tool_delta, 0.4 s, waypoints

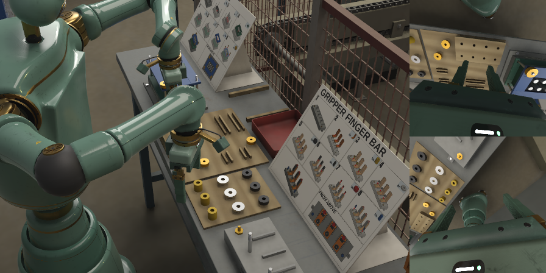R -56 822 907, -1 100 -1, -26 -1 -97, 110. L -118 891 1345, 1 100 0, -23 0 97, 42. Base. Camera 1041, -1 61 79, 100 2 0

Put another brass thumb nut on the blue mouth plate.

R500500500500500500500 L499439513500500429500 B500500500
